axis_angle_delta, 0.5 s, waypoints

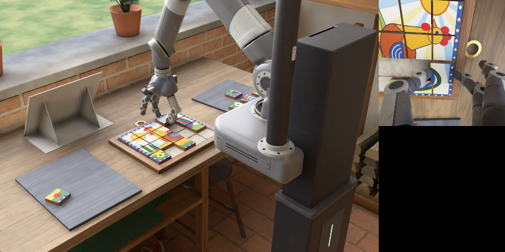R 597 -20 48, 0 0 -100, 100 3 0, 50, tips 0 -38 176, 30 95 176, 0 35 178, -30 95 176. Base. Camera -649 971 906, 65 -58 -49, -67 -74 -2

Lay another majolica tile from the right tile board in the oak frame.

position: 0.5 0.0 -0.7; gripper: 5.5; thumb: 0.0 -0.3 0.0; index: 0.0 0.0 0.0; middle: 0.0 0.3 0.0; ring: 0.0 0.0 0.0
base: 0.0 0.0 0.0
